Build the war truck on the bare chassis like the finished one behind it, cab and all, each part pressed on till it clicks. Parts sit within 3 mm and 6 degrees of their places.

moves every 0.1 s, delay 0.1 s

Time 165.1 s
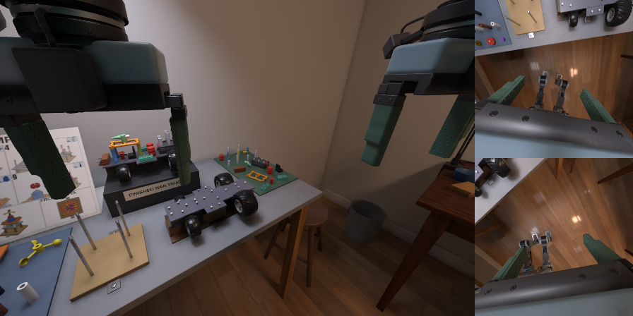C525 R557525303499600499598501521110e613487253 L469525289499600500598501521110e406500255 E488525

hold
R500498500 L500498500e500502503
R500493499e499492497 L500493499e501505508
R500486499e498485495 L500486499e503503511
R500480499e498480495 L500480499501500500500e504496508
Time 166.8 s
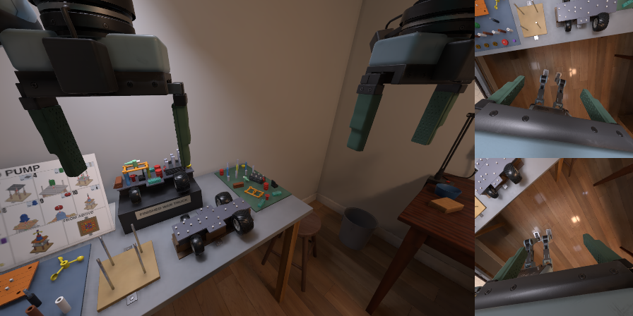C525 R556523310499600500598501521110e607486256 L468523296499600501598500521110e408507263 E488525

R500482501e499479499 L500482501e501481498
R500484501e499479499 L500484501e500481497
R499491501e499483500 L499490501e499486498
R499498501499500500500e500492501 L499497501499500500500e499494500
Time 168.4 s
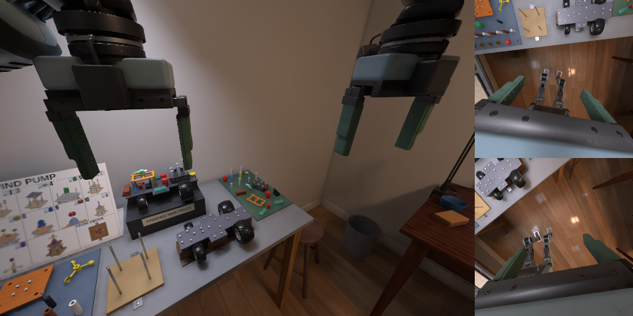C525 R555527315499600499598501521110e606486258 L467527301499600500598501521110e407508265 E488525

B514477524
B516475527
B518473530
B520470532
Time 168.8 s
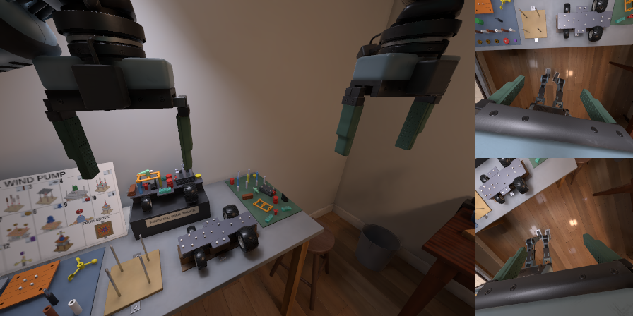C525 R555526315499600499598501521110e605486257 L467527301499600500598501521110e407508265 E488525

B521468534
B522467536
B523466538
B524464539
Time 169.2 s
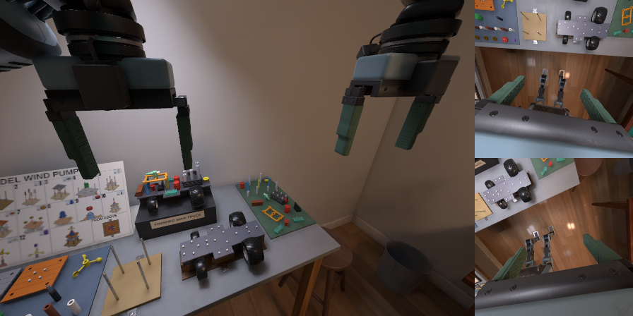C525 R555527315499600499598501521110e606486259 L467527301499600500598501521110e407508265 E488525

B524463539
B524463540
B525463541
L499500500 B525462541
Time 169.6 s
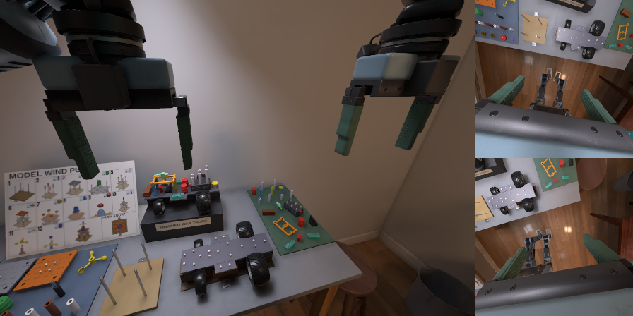C525 R555527315499600499598501521110e606486259 L467527301499600500598501521110e407508265 E488525

B525462541
B525463540
B524464539
B523465538
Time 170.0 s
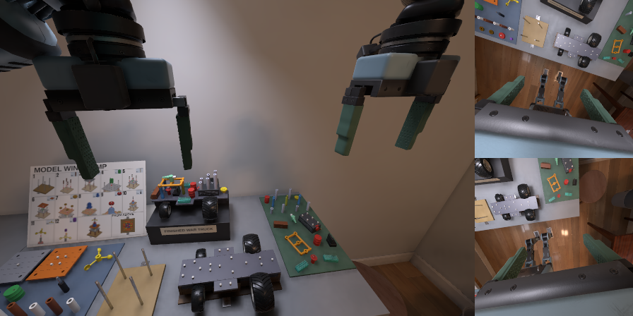C525 R555527315499600499598501521110e606486259 L467527301499600500598501521110e407508265 E488525

B522466537
B521467535
B520469533
B519471531
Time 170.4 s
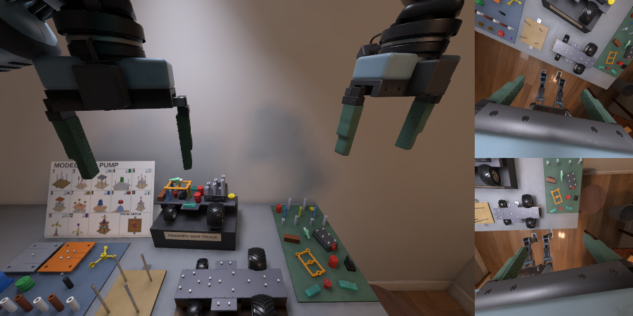C525 R555527315499600499598501521110e605486256 L467527301499600500598501521110e407508265 E488525

B518474529
B516476526
B514479523
B511482520
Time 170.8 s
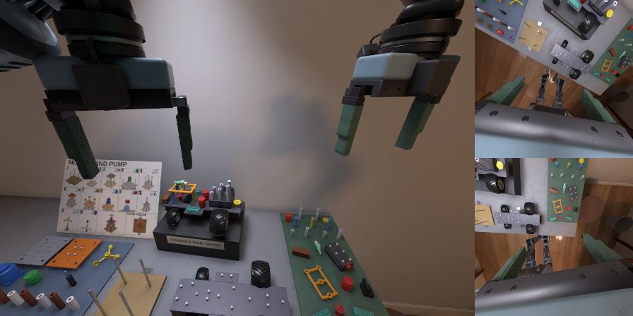C525 R555527315499600499598501521110e605486257 L467527301499600500598501521110e407508265 E488525

B510484517
B508487513
B506490510
B504494507
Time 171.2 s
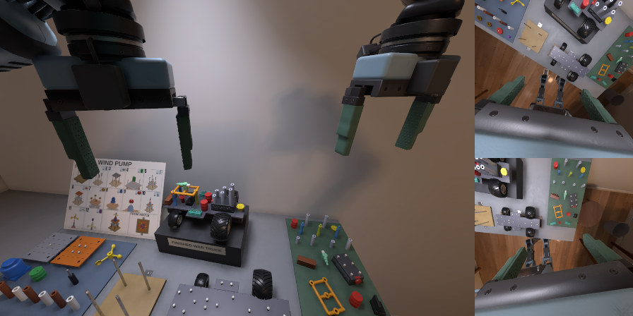C525 R555527315499600499598501521110e606486258 L467527301499600500598501521110e407508265 E488525

hold
hold
hold
hold
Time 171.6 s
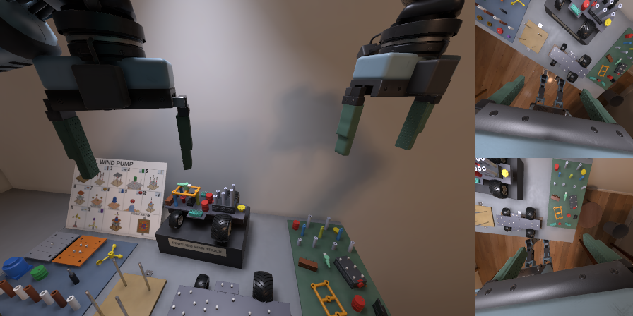C525 R555526315499600499598501521110e606486259 L467527301499600500598501521110e408508265 E488525

hold
hold
hold
hold
E495512
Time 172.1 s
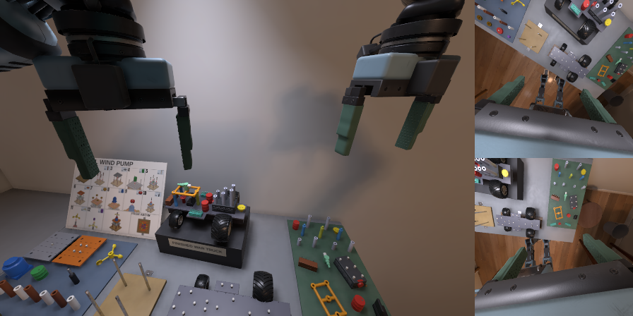C525 R555526315499600499598501521110e606486259 L467527301499600500598501521110e408508265 E488525

E486536
E475562
E470575
E474566
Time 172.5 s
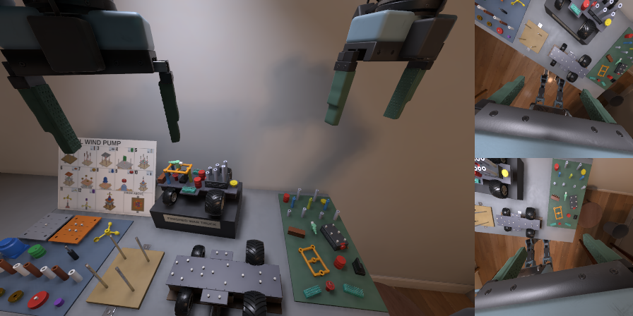C532 R550524318499600499597501526110e604484265 L463524300499600500597501526110e406505261 E485532

hold
hold
hold
hold
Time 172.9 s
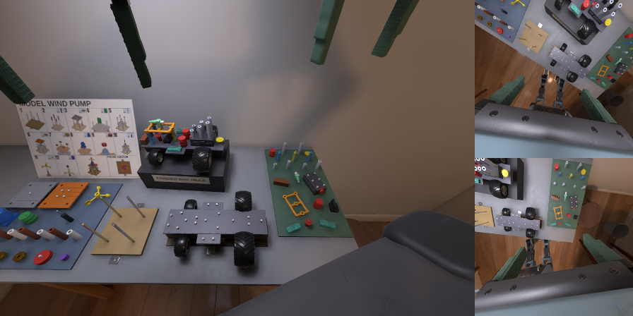C545 R542519324499600499594501534110e601479276 L457519298499600500594501535110e403501255 E480545

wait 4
R501500501
R502501503502500501500
R504501505503501502500
R506501508504501503500
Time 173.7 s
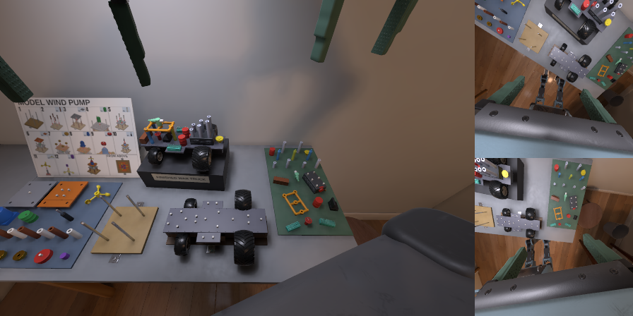C545 R542519325499600500594501534110e601479277 L457519298499600500594501535110e403500255 E480545

R507501510505501504500e510503494
R509502512507502505500e512504492
R510502514508502506500e515506492
R512502517509501507500e517509493
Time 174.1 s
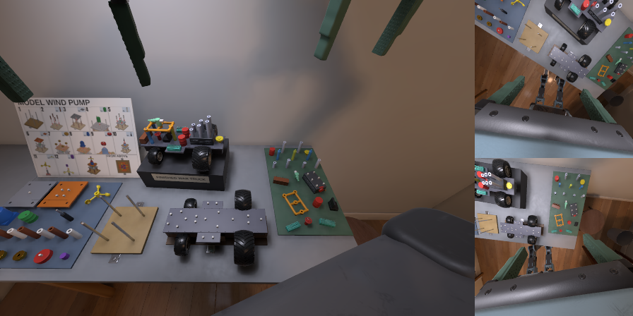C545 R545520329493599508595504532110e606481274 L457519298499600500594501535110e403500255 E480545

R513502519511501507500e519510492
R514503520512501507500e521513492
R514502521513501508500e522515491
R514503522514500509500e523517491
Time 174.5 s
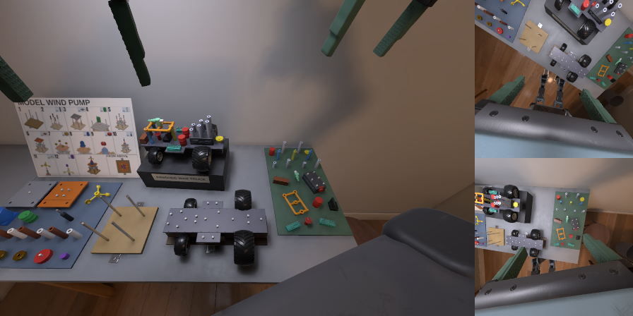C545 R551521337483596524594509532110e614485271 L457519298499600500594501535110e403500255 E480545

R514502522515499510500e524520491
R513501522516498510500e524522491
R510501522517498510500e523525493
R507500521518497510500e522528494
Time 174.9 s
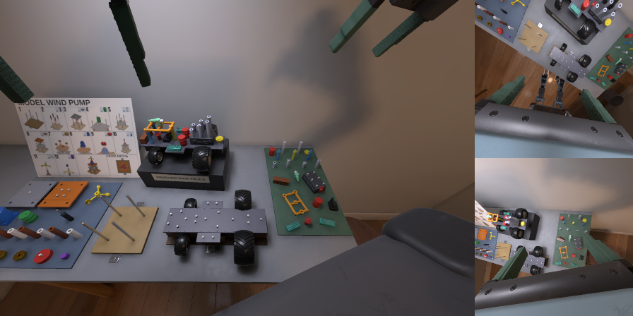C545 R556522347469584544592516536110e624494268 L457519298499600500594501535110e403501255 E480545

R504499520519496511500e521531495
R500496518520494511500e520533497
R496493516522493511500e518534499
R492490514524492510500e515535501
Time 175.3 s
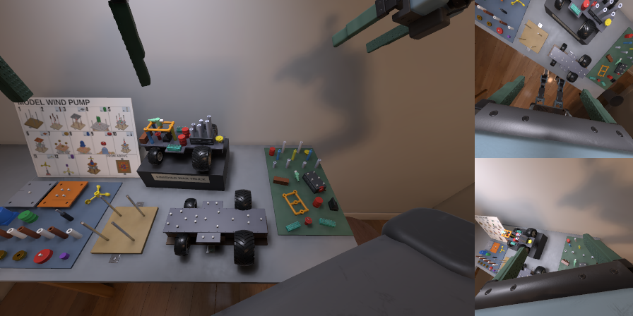C545 R558521356453562562586519547110e633507266 L457519298499600500594501535110e403500255 E480545

R488485510527491509500e512535503
R485479506529491508500e509533505
R484472502532491506500e506532508
R483468497535491504500e504531509
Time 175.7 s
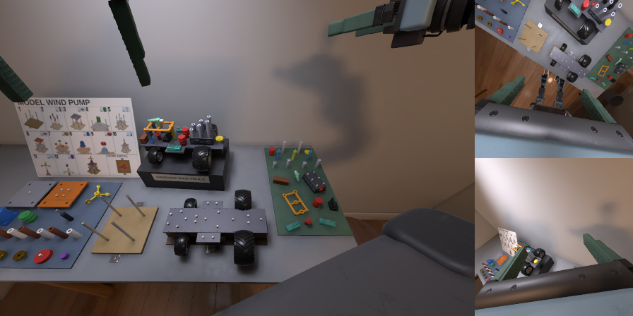C545 R553515360437527573577508563110e639522267 L457519298499600500594501535110e403500255 E480545

R483466490537491503500
R483466484537491501500
R483467478537491498500
R482472472538492497500
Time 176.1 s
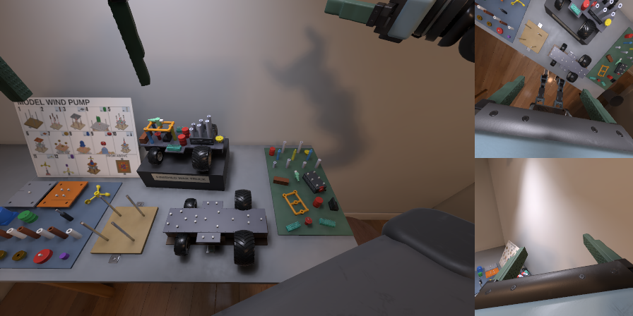C545 R545500356427484566568474569110e640534271 L457519298499600500594501535110e403500255 E480545

R481476466538492497500
R480481462538492496500
R479488458538491494500e495514514
R477496453538490493500e494509512 Le500498500
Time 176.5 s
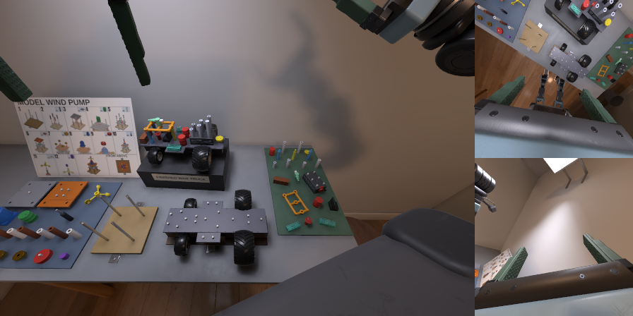C545 R537489342418457539558435550110e638540275 L457519298499600500594501535110e403500255 E480545

R477504451538490492500e495506513
R478513450538489491500e494507513
R479521450537488491500e492506514
R480528452536487490500e493503514
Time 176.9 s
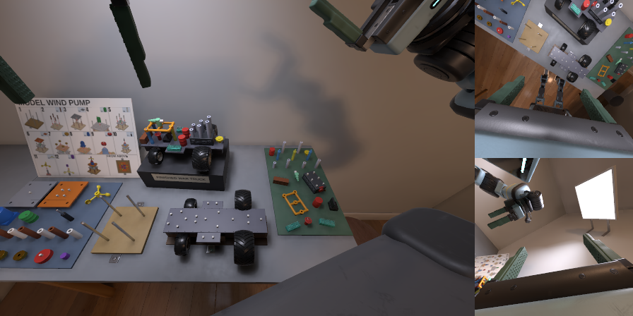C545 R528490323411454504546413517110e636544281 L457520298499600500594501535110e403501255 E480545

R483535455535486489500e493502513
R486540459535486488500e492502514
R489545464534486487500e491500514
R493549470533486487500e491497513
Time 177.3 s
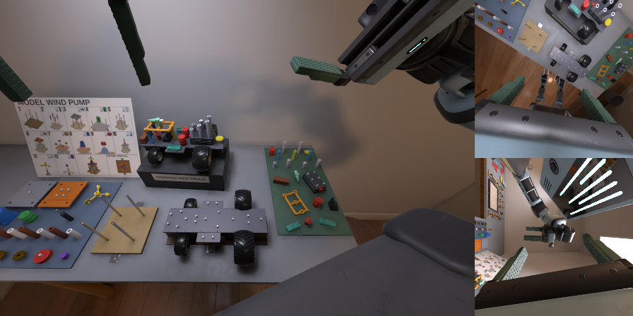C545 R519505300410481461532410469110e632545287 L457519298499600500594501535110e403500255 E480545

R498551477532486486500e492498512
R501552484530487485500e491496512
R504551491529487485500e491496512
R508548497528487484500e490493512
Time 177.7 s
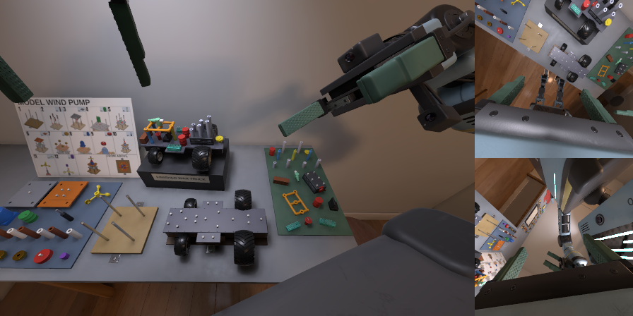C545 R518527289420522444526428435110e628544292 L457519298499600500594501535110e403501255 E480545

R511545503526488484500e492493510
R513541507525489484500e491494510
R515538511523490484500e491492509
R516533515522491484500e492492508
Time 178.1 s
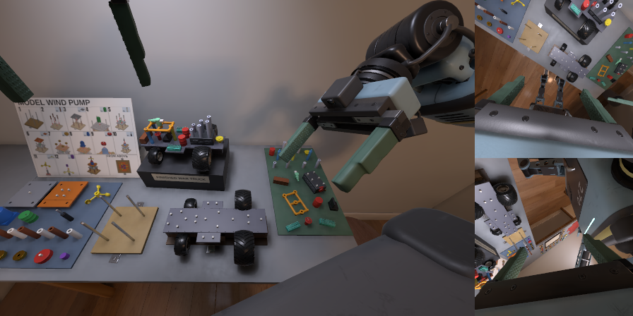C545 R522547290441561448527454416110e624541297 L457519298499600500594501535110e403501255 E480545

R517527517520491484500e493493508
R517522519518492485500e493491507
R516518520517494486500e493491506
R516514519516495486500e493492506
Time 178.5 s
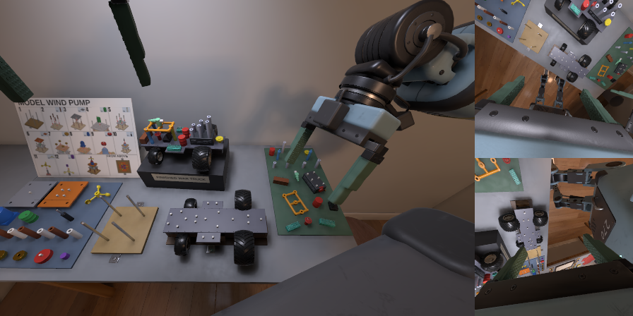C545 R530560297464586464531475408110e621538300 L457519298499600500594501535110e403500255 E480545

R516510518515495487500e494493505
R515508518513496488500e495494505
R513506516511497490500e496494502
R512503515510498491500e496494502
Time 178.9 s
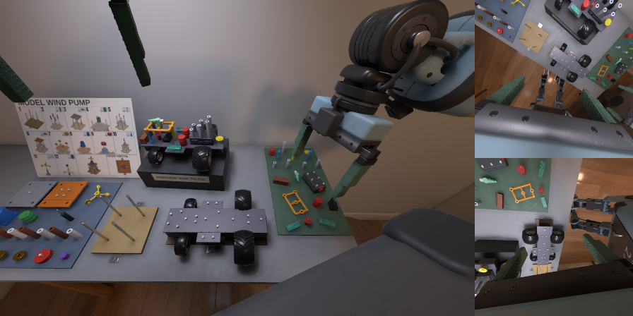C545 R537565306484597483534490407110e619535302 L457519298499600500594501535110e403501255 E480545

R510501513508498492500e496493502
R508500510506498493500
R507500508506499495500
R505500506504499496500
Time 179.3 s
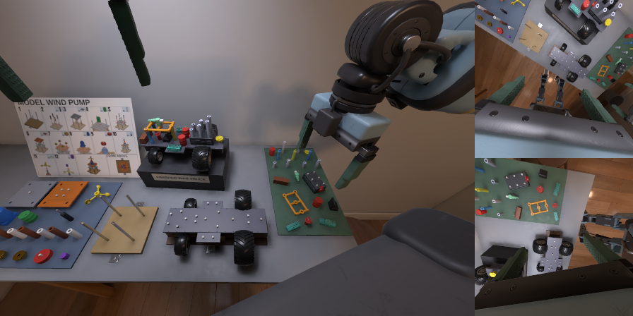C545 R541566311496600496537497407110e617532303 L457519298499600500594501535110e403500255 E480545

R503500503502500498500
R501500502501500499500
hold
hold
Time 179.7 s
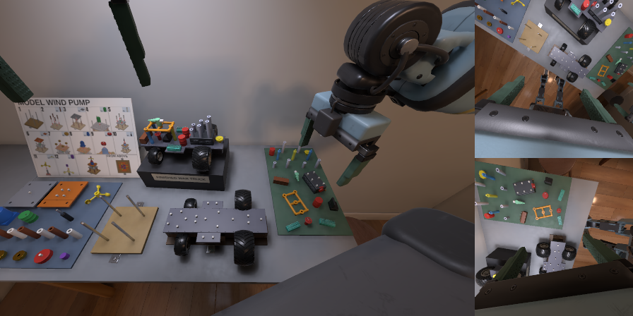C545 R543566313500600500537500407110e617532303 L457519298499600500594501535110e403501255 E480545

R500501499
R500507498 L496500497
R500515498 L492500493e491497491
R499526496 L487500488e486492483
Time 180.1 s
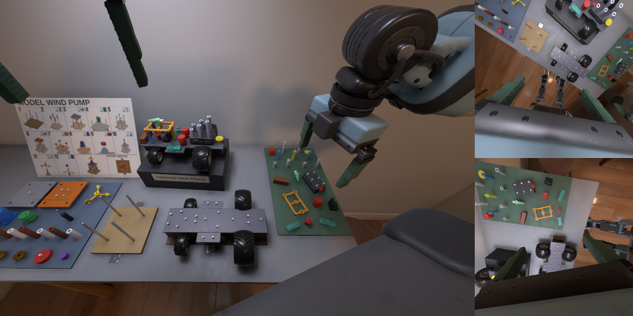C545 R543568313500600500537500407110e617532303 L456519297499600500594501535110e402501254 E480545

R499536495 L482500484e482491477
R499545494 L476500479e478493473
R499550494 L472500476e474499473
R499552493 L469500473e473505474
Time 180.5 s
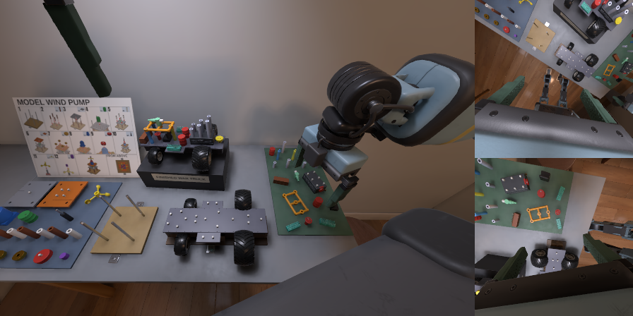C545 R542585310500600500537500407110e619538302 L447519289499600501594500535110e395497245 E480545

R499553493 L468501473e473508473
R499553493500499500500 L469500473
R499550493 L471499475
R500545494 L475501479e483505475
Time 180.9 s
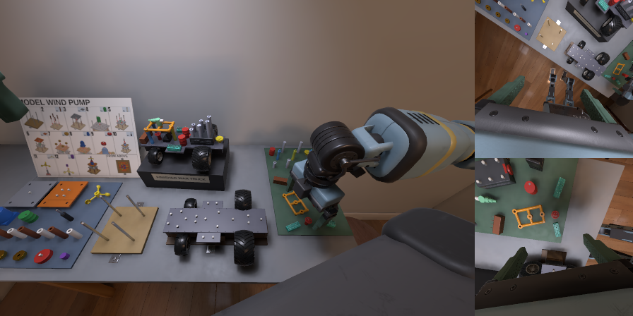C545 R542606308500600500538500407110e620546301 L435519279499600501594500535110e383500233 E480545

R500537495500500500460 L480501483e488500475
R500527497500500500460 L486499487e493498481
R500517498500500500460 L491499492e496500489
R500508499500500500460 L496500497e498500495
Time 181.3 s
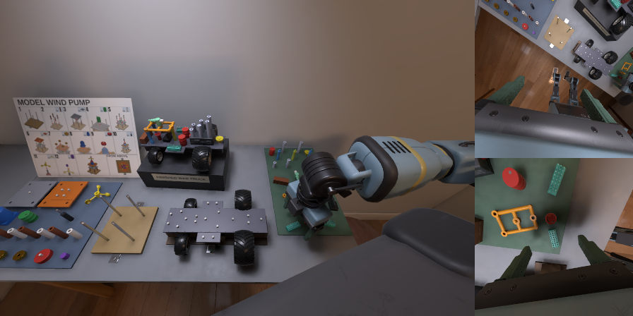C545 R542623305500600499538499408084e618553302 L425519271499600501594500535110e377502223 E480545

R500502500500500500460
R500500500500500500467 L500500500
hold
hold
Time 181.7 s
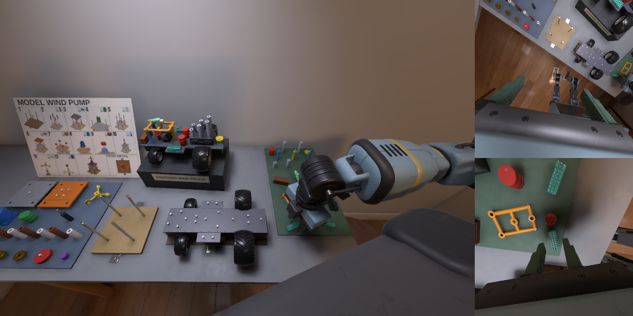C545 R542624305500600499538499408030e618554302 L424519270499600500594501535110e377502221 E480545

hold
R500504500
R500508500
R500512500500499500500
R500515500
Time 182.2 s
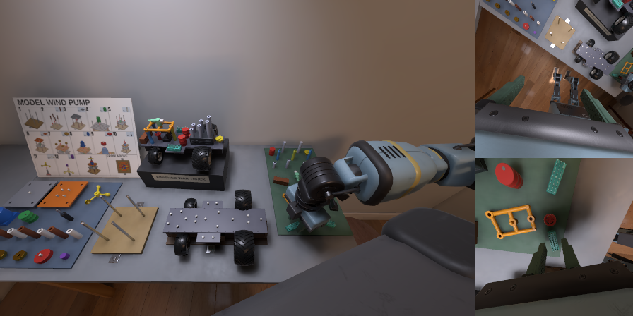C545 R542626305500600499538499408030e618555302 L424519270499600500594501535110e377502221 E480545

R500513499
R500509499
R500504500
hold
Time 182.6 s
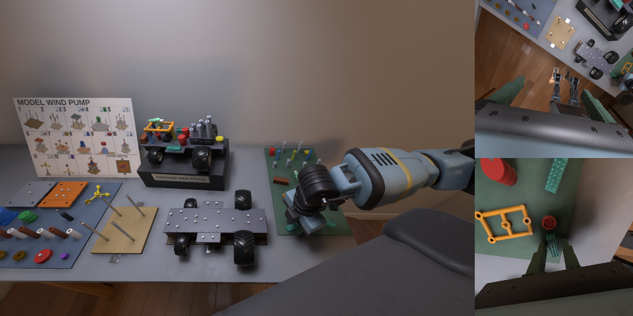C545 R542631304500600499539499408030e617557302 L424519270499600500594501535110e377502221 E480545

hold
R500500500500500500470
hold
hold
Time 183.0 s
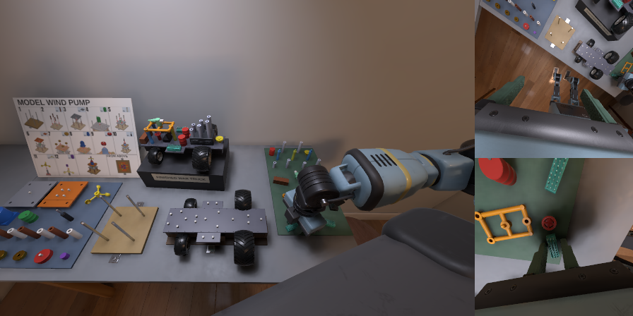C545 R542632304500600499539499408027e617557302 L425519270499600500594501535110e377502221 E480545

hold
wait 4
R499493500e499494502
R496485501500501500500
R487477503500503500500
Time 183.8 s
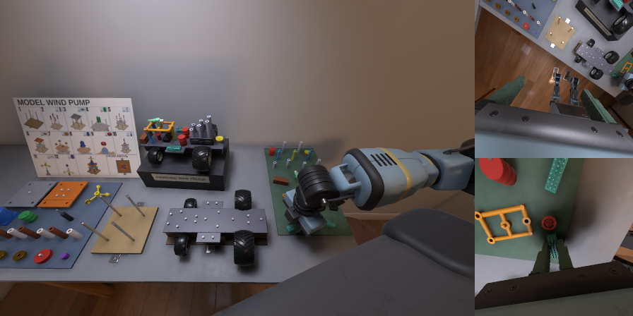C545 R542631304500600499539499408015e617556302 L425519270499600500594501535110e377502221 E480545

R478471504500505500500
R470467505500506500500
R465465506500507500500
R462468507500508500500
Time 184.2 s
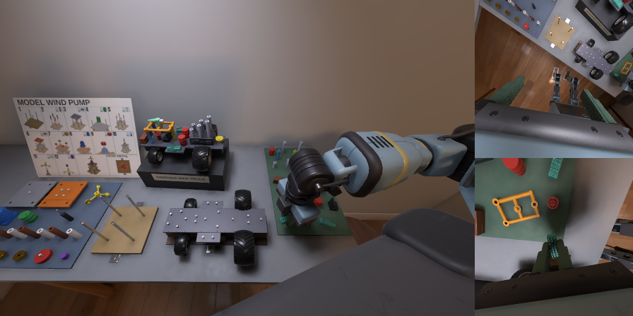C545 R533618306500600500533500406015e610553308 L425519270499600500594501535110e377502221 E480545

R462474508500507500500e462490521
R463484507500506500500e462492518
R463492507500506500500e462495516
R458498508500506500500
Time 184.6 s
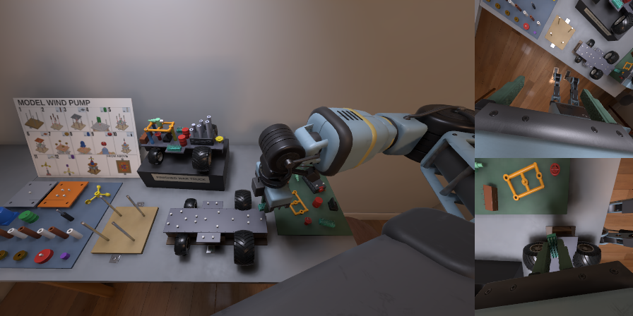C545 R516608309500600500522500403015e594549318 L424519270499600500594501535110e377502221 E480545

R452499510501507501500
R448499510501508501500
R449502509500508500500
R455504509500507500500
